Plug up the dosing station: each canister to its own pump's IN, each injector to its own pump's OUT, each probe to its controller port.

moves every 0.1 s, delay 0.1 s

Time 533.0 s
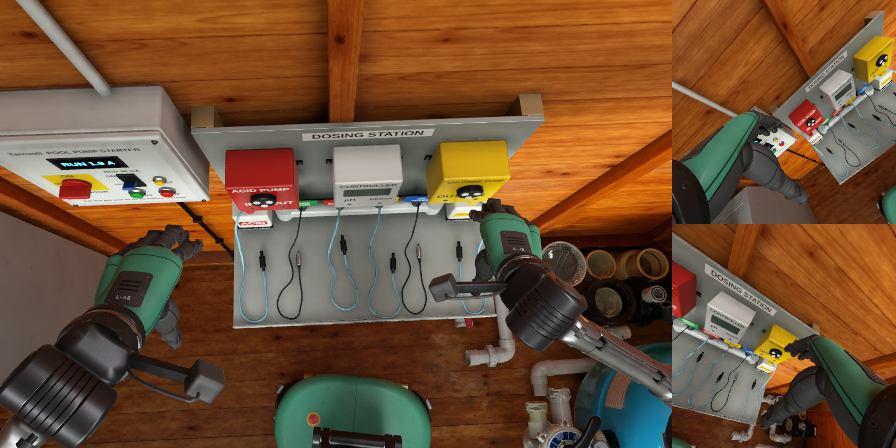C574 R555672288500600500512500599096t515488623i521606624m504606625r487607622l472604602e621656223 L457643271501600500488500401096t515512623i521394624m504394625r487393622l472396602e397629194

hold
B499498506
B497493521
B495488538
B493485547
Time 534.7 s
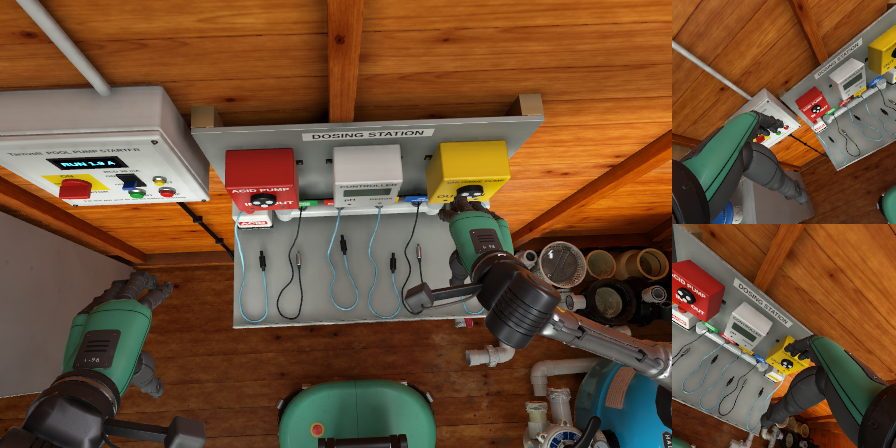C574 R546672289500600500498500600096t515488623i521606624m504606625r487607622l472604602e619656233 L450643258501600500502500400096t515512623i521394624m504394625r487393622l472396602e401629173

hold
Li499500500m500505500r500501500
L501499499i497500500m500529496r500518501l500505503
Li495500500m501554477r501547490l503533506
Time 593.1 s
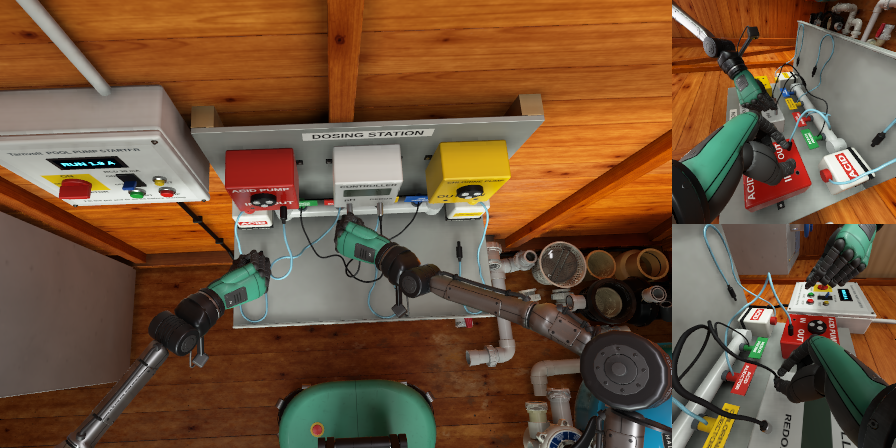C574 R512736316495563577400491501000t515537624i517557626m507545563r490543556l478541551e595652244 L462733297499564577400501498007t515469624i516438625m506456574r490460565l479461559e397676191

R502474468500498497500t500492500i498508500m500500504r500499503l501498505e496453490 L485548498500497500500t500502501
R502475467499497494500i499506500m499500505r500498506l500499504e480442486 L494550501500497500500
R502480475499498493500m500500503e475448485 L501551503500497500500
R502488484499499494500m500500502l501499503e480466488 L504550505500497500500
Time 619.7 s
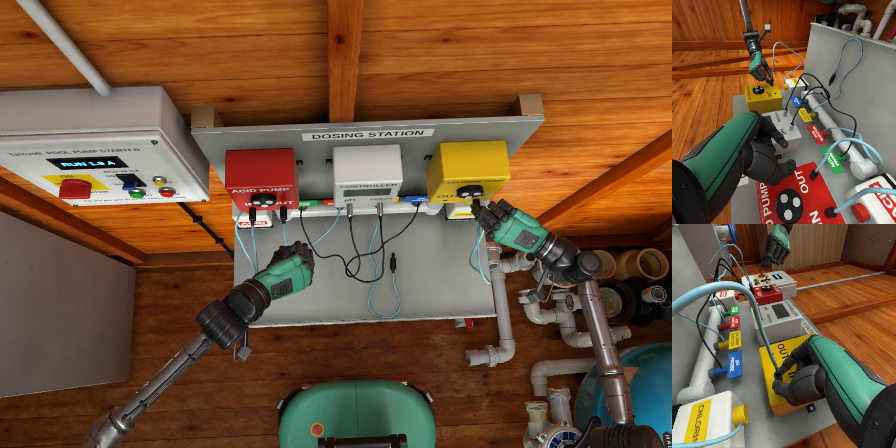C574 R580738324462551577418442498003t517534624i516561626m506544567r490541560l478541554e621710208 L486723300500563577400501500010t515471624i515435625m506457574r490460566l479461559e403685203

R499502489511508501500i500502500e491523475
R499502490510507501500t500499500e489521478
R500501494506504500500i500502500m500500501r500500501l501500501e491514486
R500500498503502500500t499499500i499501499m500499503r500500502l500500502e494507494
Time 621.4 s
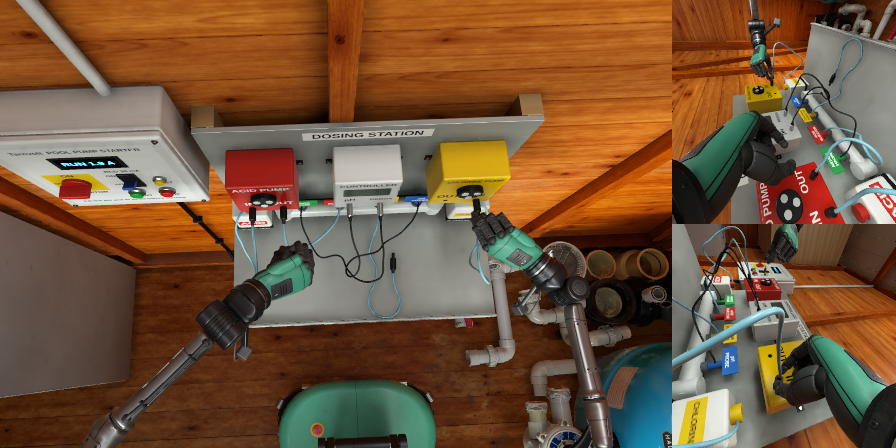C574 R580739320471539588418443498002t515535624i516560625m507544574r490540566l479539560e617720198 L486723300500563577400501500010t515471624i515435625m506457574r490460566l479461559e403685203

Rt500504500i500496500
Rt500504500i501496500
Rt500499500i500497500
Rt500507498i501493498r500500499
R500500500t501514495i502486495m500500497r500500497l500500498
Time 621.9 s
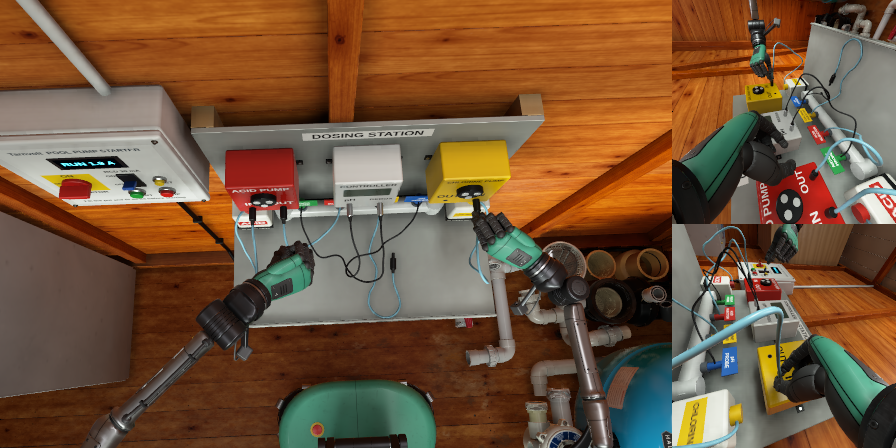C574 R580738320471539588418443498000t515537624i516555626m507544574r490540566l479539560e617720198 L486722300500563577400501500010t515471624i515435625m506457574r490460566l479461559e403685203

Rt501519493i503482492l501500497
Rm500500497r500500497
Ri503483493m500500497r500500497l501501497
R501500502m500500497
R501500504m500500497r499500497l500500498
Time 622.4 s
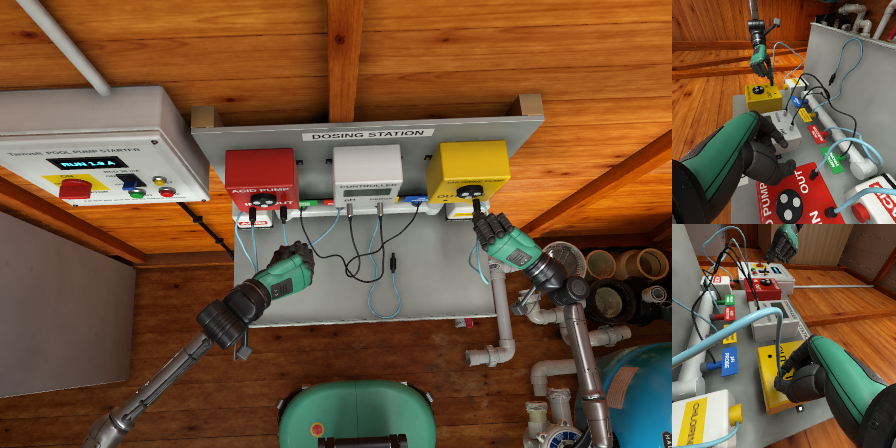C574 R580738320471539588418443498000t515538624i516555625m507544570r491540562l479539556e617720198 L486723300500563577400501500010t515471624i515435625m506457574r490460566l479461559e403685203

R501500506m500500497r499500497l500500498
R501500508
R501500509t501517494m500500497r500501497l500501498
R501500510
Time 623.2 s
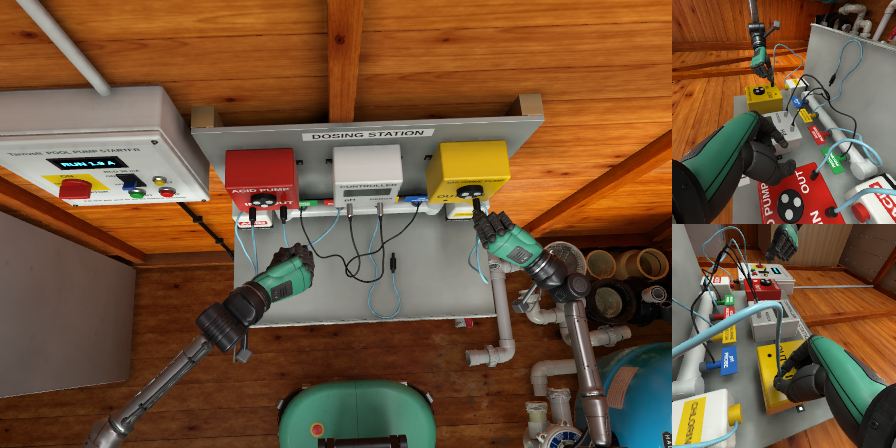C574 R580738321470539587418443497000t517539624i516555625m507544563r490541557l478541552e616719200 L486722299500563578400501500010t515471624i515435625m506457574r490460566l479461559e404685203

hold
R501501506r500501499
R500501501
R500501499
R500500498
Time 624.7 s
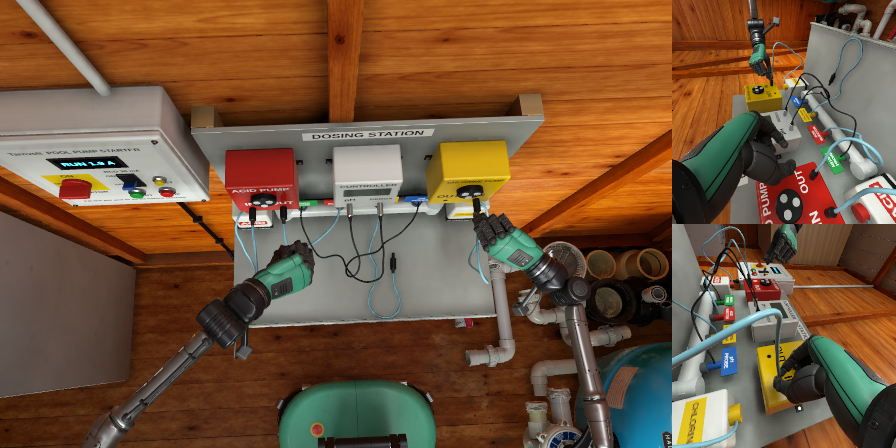C574 R580737317471539588418443498001t515535624i516559625m507543569r490541561l478540555e619719194 L486723300500563577400501500010t515471624i515435625m506457574r490460566l479461559e403685203

R495484468496499495500t500496500i500504500m500501503r500500504l500500502
R484483470491498491500i500501500m500500502
R474485474488498488500l500500502
R467490477487498487500l501499502
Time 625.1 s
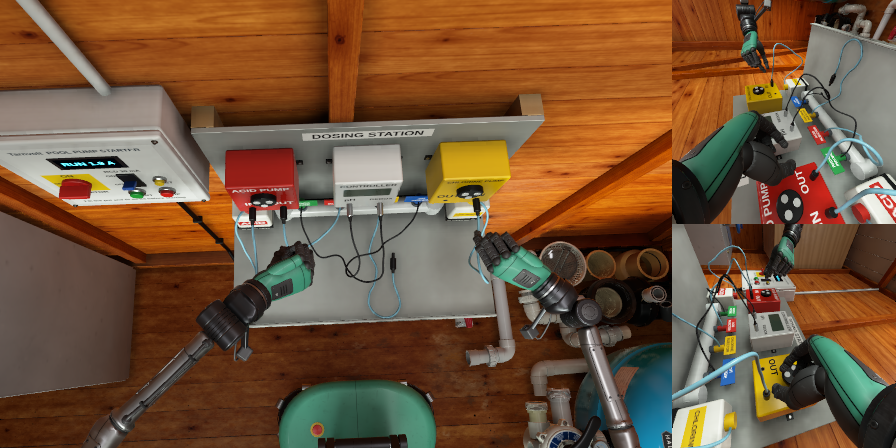C574 R577731304474548583414450502010t515529624i516565625m506544574r490540566l478540557e633708186 L486722300500563578400501500010t515471624i515435625m506457574r490460566l479461559e404685203

R467497481487498487500l501499502
R469503483487499488500
R470511486487499488500e505472527
R469517488487499488500
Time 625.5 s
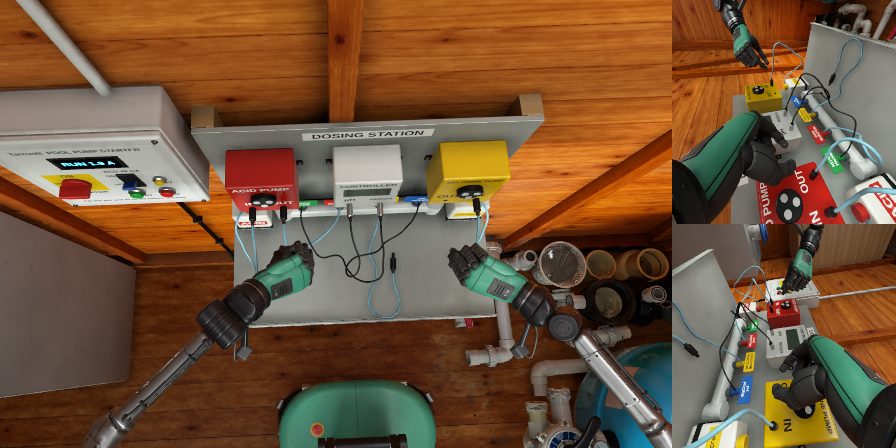C574 R564731298481565574407465507010t515529624i516564625m506543574r490540566l479539559e641692193 L486723300500563577400501500010t515471624i515435625m506457574r490460566l479461559e403685203

R469526491489499487500
R472532494493499487500
R475541496497498487500
R477546498501498488500
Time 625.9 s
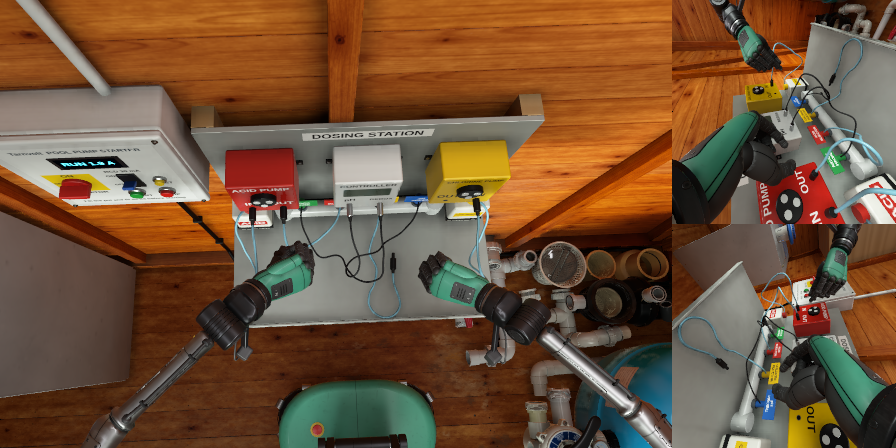C574 R552741294493578562402483510010t515529624i516564625m506543574r490540566l479539560e636695203 L486723300500563577400501500010t515471624i515435625m506457574r490460566l479461559e403685203

R479549500504498489500
R481548502507498490500
R483540503510499494500
R486533502512499498500
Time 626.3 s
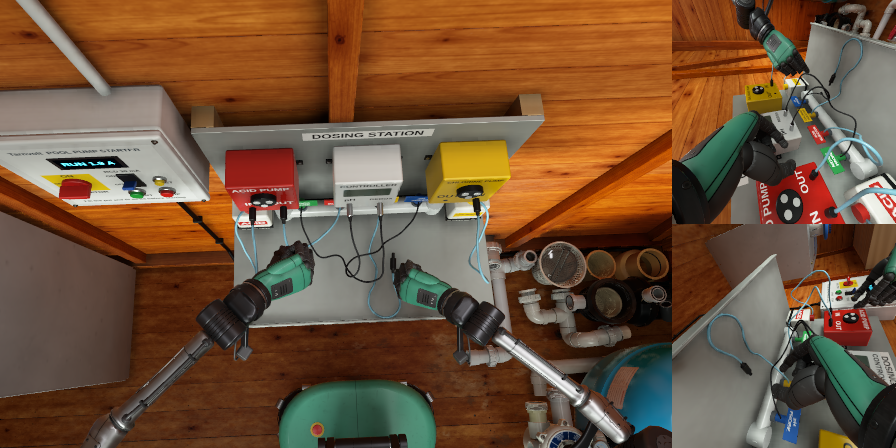C574 R543763295504574567400500506010t515529624i516564625m506543574r490540566l479539560e623709206 L486723300500563577400501500010t515471624i515435625m506457574r490460566l479461559e403685203

R490523502511500500500
R494515501508500500500
R497507501505500500500
hold
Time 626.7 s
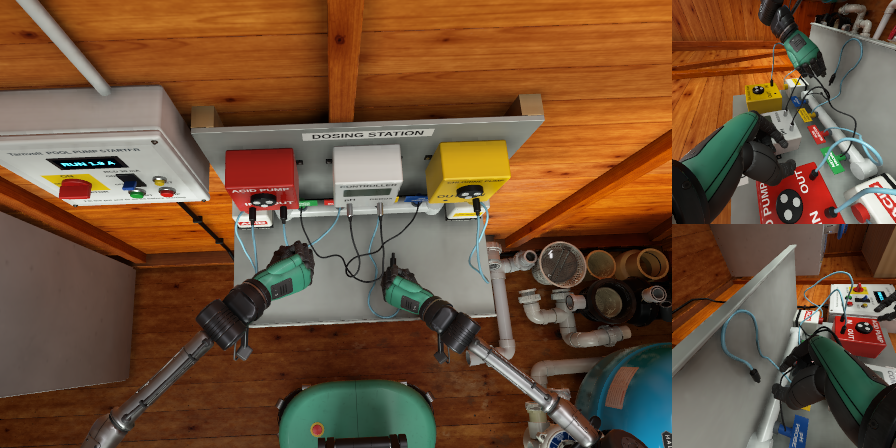C574 R539771296505566575400500506010t515529624i516564625m506543574r490540566l479539560e619716203 L486723300500563577400501500010t515471624i515435625m506457574r490460566l479461559e403685203

hold
hold
hold
R500505501
R500511504
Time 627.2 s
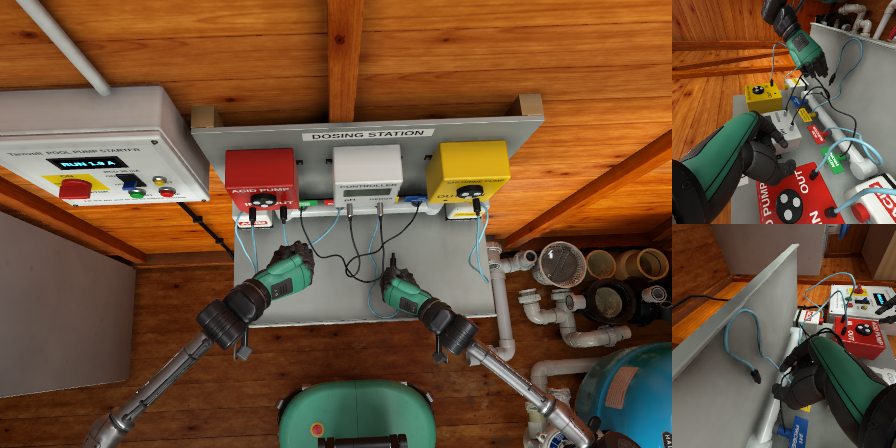C574 R539772296505564577400500506010t515529624i516564625m506543574r490540566l479539560e618716202 L486723300500563577400501500010t515471624i515435625m506457574r490460566l479461559e403685203

R499519506
R500525508500499501500
R500523505
R501516502500500500500
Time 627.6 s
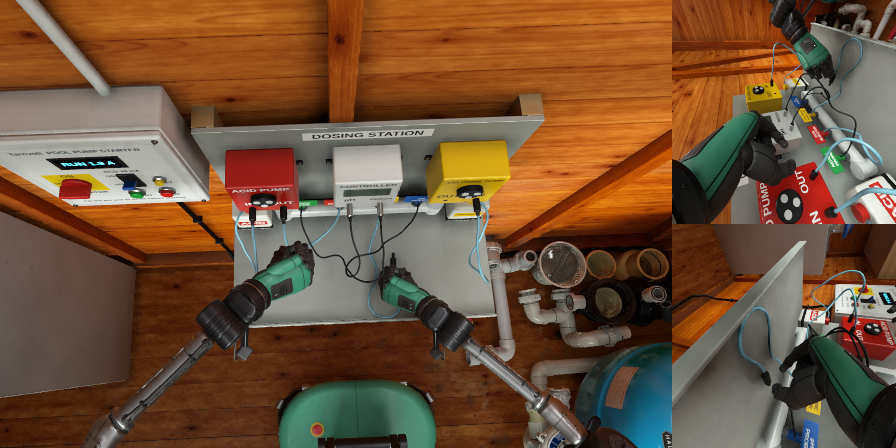C574 R538779298504564577400500505010t515529624i516564625m506543574r490540566l479539560e615717205 L486723300500563577400501500010t515471624i515435625m506457574r490460566l479461559e403685203

R500508500
hold
hold
hold
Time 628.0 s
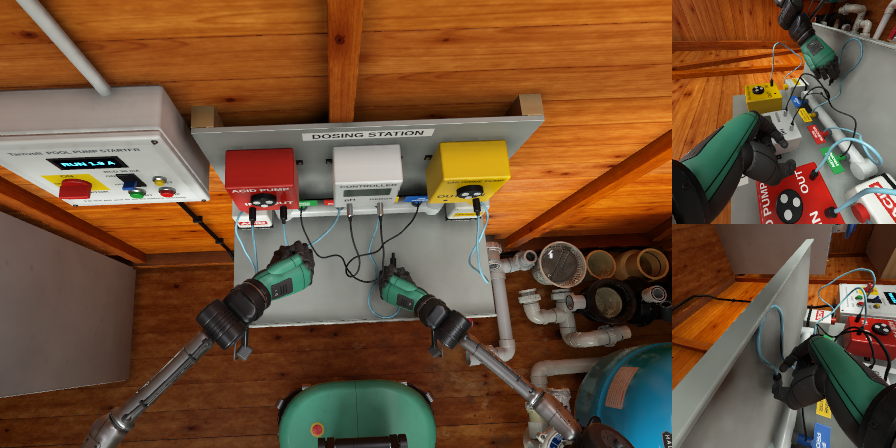C574 R539783299504564577400500505010t515529624i516564625m506543574r490540566l479539560e613718205 L486723300500563577400501500010t515471624i515435625m506457574r490460566l479461559e403685203

hold
R500502499500500502500t500504500i500496500
R500504499500500504500
R501505499500500505500t500504500i500496500
R501503500500500505500t500503500i500495500
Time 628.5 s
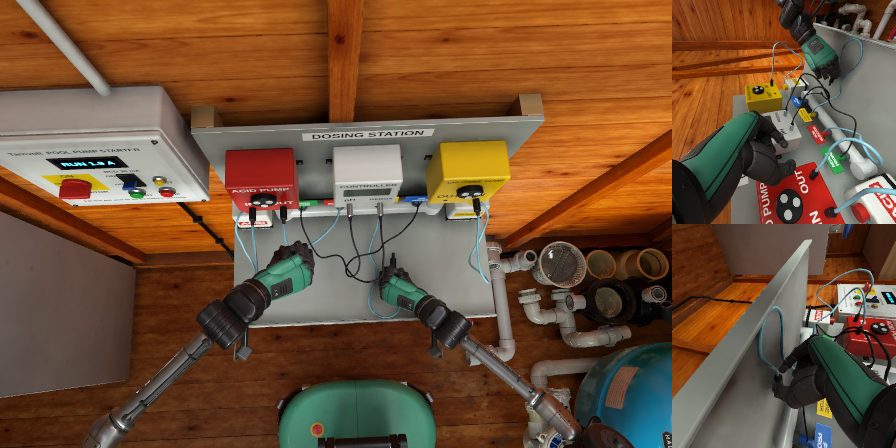C574 R538784299502564577400497505006t515531624i516562625m506543574r490540566l479539560e613718205 L486723300500563577400501500010t515471624i515435625m506457574r490460566l479461559e403685203

R500502500500500505500t500503500
R500501500500500505500t501503500i500495500
R500500500t502504500i501495500
R500499500t502504500i501495500
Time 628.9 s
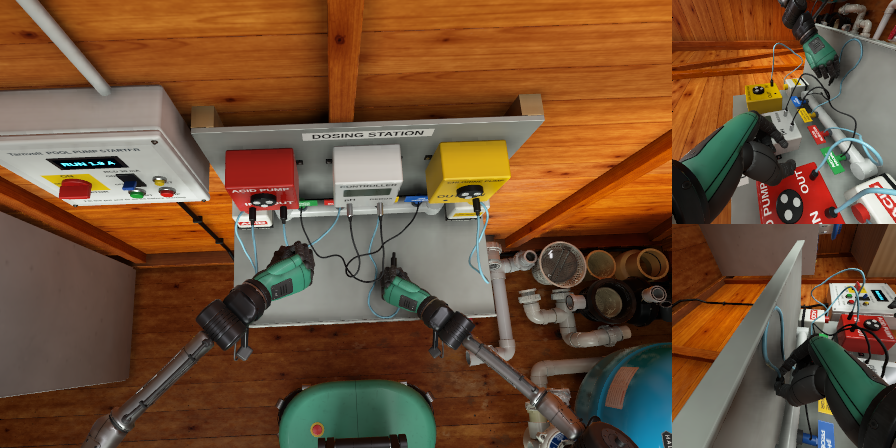C574 R539785299497564577401490505001t513534624i516557626m506543574r490540566l479539560e614717206 L486722300500563577400501500010t515471624i515435625m506457574r490460566l479461559e403685203

Rt502503500i500499500
Rt502504499i501495498r500500499
Rt502508497i501491496m500500497r500500497l500500497
Rt502504498i501494498
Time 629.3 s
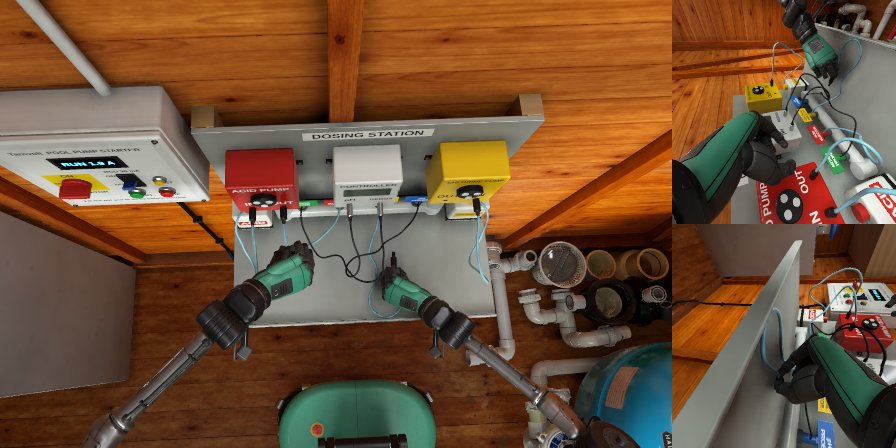C574 R539785299497564577401489505000t514536625i516555626m506543574r490540566l479539560e615717206 L486723300500563577400501500010t515471624i515435625m506457574r490460566l479461559e403685203

Rt502505499i501494499m500500497r500500497
R500498500m500500497r500500497l501501498
R501493500i501494498m500500497l501501498
R504485500500500499500
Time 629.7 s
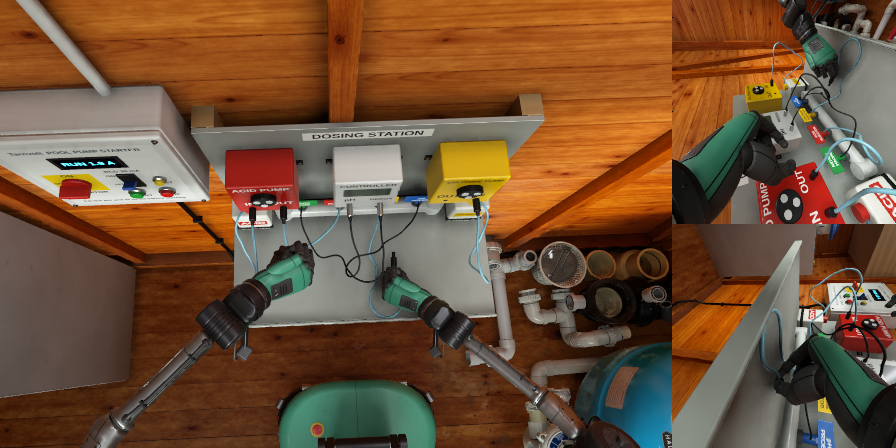C574 R538785299497564577401489505000t514535624i517554626m506543570r490540562l479540556e615717206 L486723300500563577400501500010t515471624i515435625m506457574r490460566l479461559e403685203

R510472500499499496500t501507498m500500498r500501498l500500499
R516459501498498494500
R520451504498498493500t501508498i501493498l500500499
R521449505498498493500t501508498i501492498m500501499r499501499
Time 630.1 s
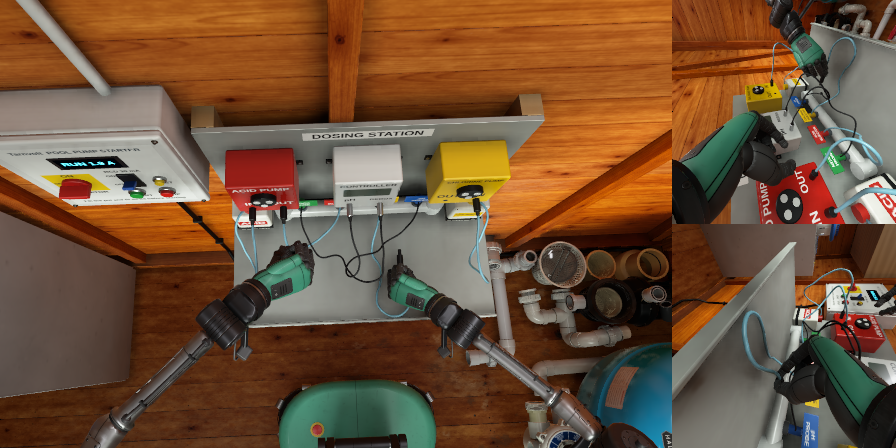C574 R542774299499565576400494504000t514536624i517554626m506544568r491541560l479540555e621711207 L486723300500563577400501500010t515471624i515435625m506457574r490460566l479461559e403685203

R521448506498498493500t501510497i501490497m500501498r499501498l500501498
R521448508498497493500t502511497i502489496m500500497
R522450512498497492500t502512496i502488495m500500497r500501498l500501498
R523453517498497492500t502513496i502487495r500501498
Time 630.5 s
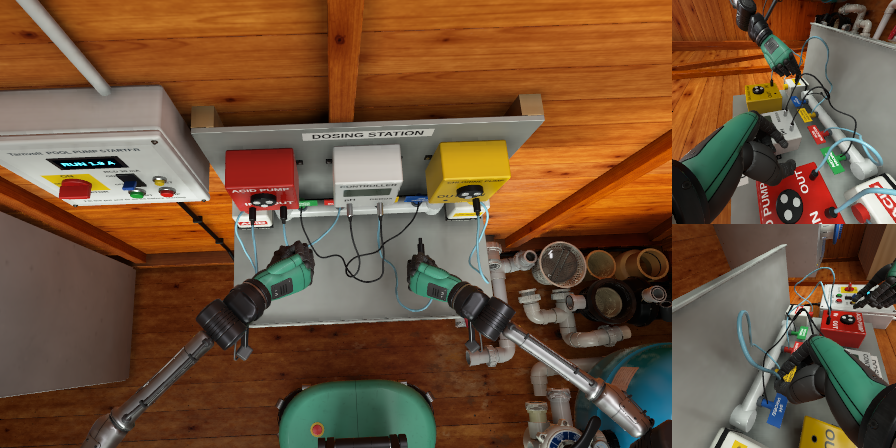C574 R551753301504567574400504501000t514536625i516553626m506544566r490542558l478541553e632695210 L486723300500563577400501500010t515471624i515435625m506457574r490460566l479461559e403685203

R522464524498497492500m500501498e502480510
R520477529499498493500t502509497i502491497l500500499
R512490525499499496500t501506498i501494498m500500501
R505496518r500500501l501499501
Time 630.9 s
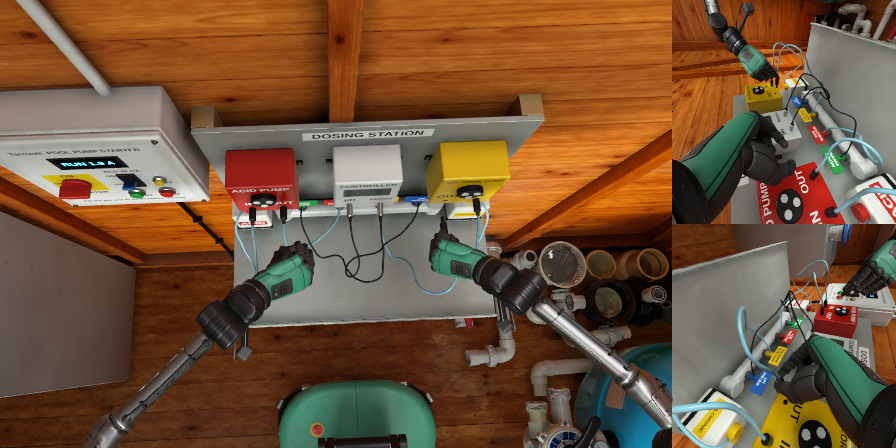C574 R561738309508568573401515497000t514536624i516553626m506545563r490543557l478542552e634686214 L486722300500563578400501500010t515471624i515435625m506457574r490460566l479461559e403685203

R501499510m500499503r500499502l501499502
hold
hold
hold
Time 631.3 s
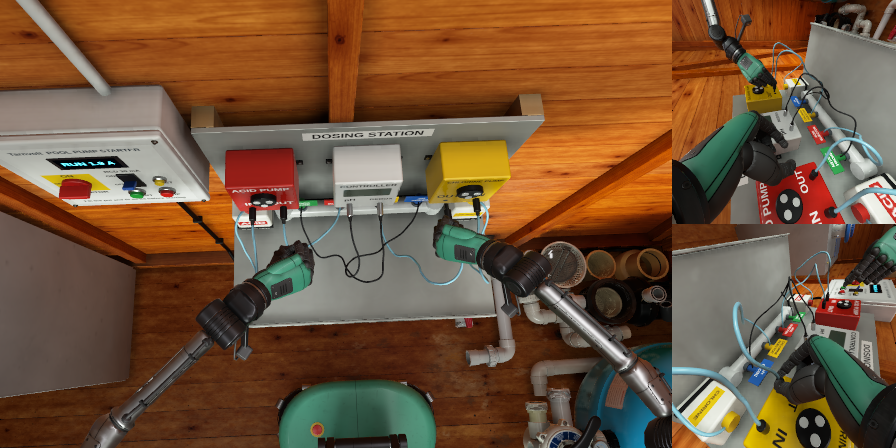C574 R562738314509568572401517496000t514536624i516554626m506544566r490542558l479540553e632686217 L486723300500563577400501500010t515471624i515435625m506457574r490460566l479461559e403685203

hold
hold
R499500500499501499500
R499500500498502499500
R498500501497503500500
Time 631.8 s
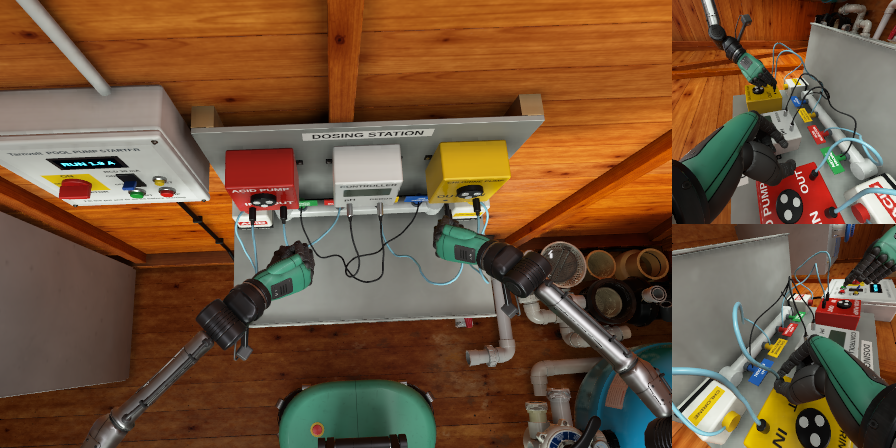C574 R562738314510569572402517497000t514536624i516554626m506544566r490542559l479540553e632686217 L486723300500563577400501500010t515471624i515435625m506457574r490460566l479461559e403685203

R498500501497504500500
R498500501
R499500501
R500500502
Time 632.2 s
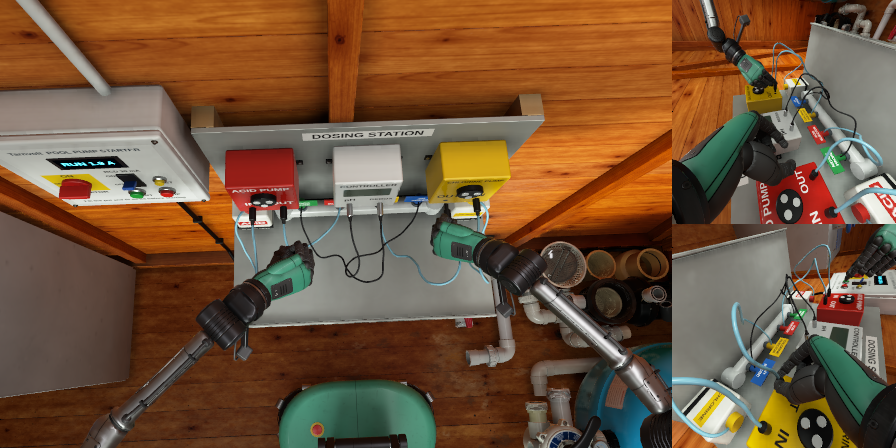C574 R562738315513571569401517501000t514536624i516554626m506544566r490542559l479540553e631686218 L486723300500563577400501500010t515471624i515435625m506457574r490460566l479461559e403685203

R500500502
hold
hold
R500499500
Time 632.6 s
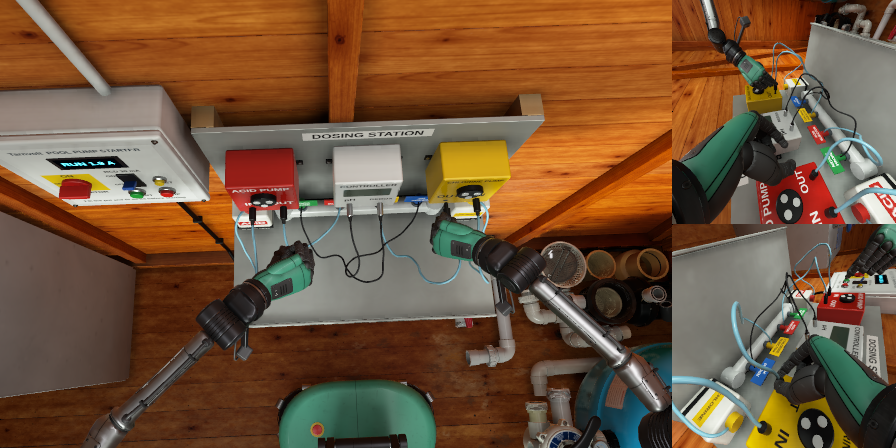C574 R562738315513571569401517501000t514536624i516554626m506544566r490542559l479540553e630686219 L486723300500563577400501500010t515471624i515435625m506457574r490460566l479461559e403685203

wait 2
R500499501t502509498i502491497
R499499503t502510498m500500499
R499499504r500501499l500501499
R499500505m500501498
R500500506
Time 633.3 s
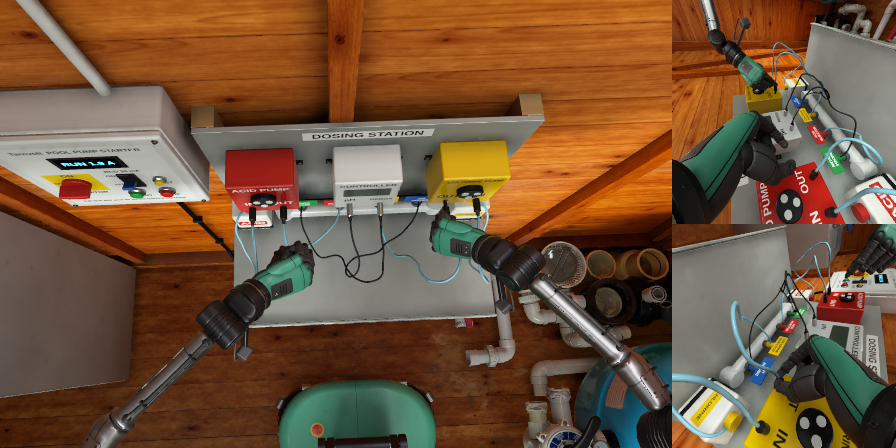C574 R562738316513571569401517501000t515536625i517554626m506544565r490542558l479541553e629686219 L486723300500563577400501500010t515471624i515435625m506457574r490460566l479461559e403685203

R499500506
R500499506t501510497i501489496r500500499l500500499
R501499508t500512496i501487495m500500499
R501499509t500514495i501485494r500501498
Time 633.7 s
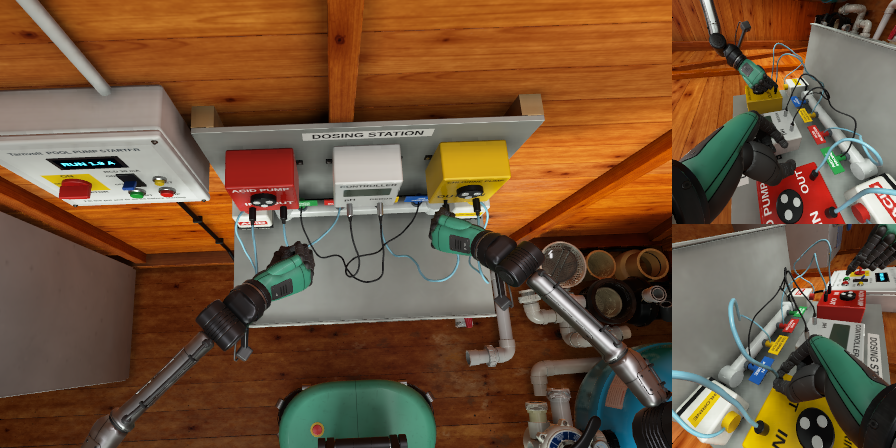C574 R561738318513571569401517500000t516537625i517554626m506545564r490543558l478541552e628687221 L486722299500563578400501500010t515471624i515435625m506457574r490460566l479461559e403685203

R501499511t500516495i502484494
R501499510t501517494i503483493
R501498512501501500500t501519493i504481492
R502499514
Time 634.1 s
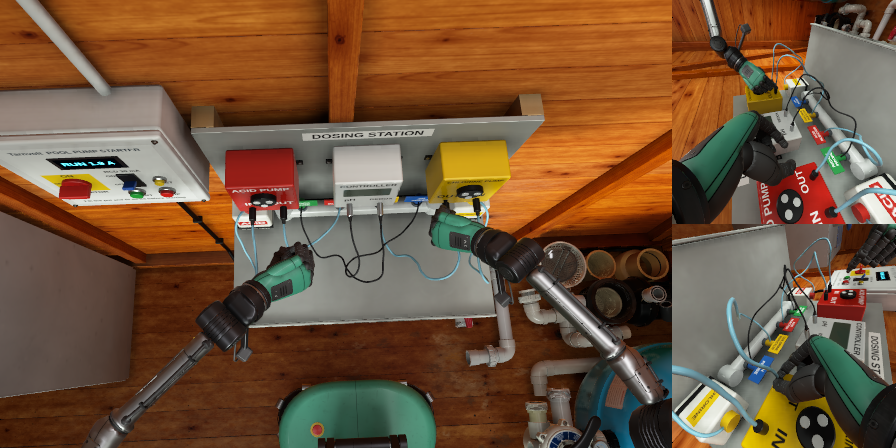C574 R561738319513572569402517500000t516536625i516553626m506545563r490543556l478541551e627687222 L486722299500563578400501500010t515471624i515435625m506457574r490460566l479461559e404685203

R502499515
R503499515
hold
hold
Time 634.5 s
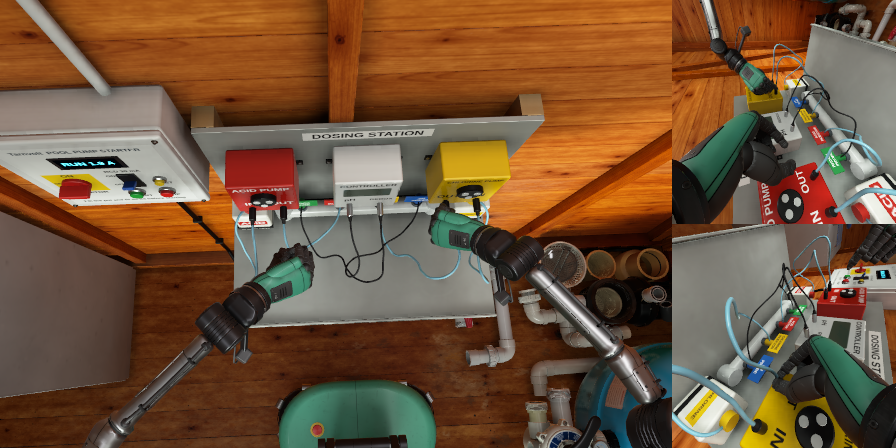C574 R562737320513572568402517501000t517536625i516553626m506545563r490543556l478541551e626687223 L486722299500563578400501500010t515471624i515435625m506457574r490460566l479461559e403685203

hold
hold
R502500506
R501500502
R501501500
